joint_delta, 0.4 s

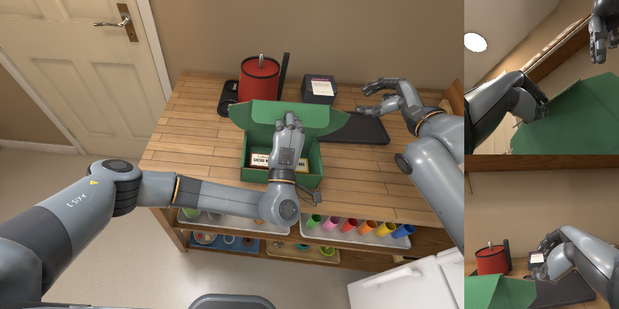R joints -8 49 2 125 27 -34 69, 591 -323 237, 60 51 -62, 80 -44 41, 37, tips 17 20 124, 26 73 125, 6 73 124, -13 40 67. L joints 55 16 -93 84 -60 -93 112, 539 -132 197, 98 -8 -20, -20 4 -98, 7, tips 16 -35 123, 24 -58 127, 6 -58 125, -13 -42 57. Torso joints 643. Base. Head 2 52. Camera 124 2 591, 61 2 -79, 3 -100 0

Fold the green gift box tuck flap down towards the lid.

R501500500499501500500501t500501501i500500500r500500500 L488492494473496505521524t500508500i501484494m500486498r500501509 B500500500
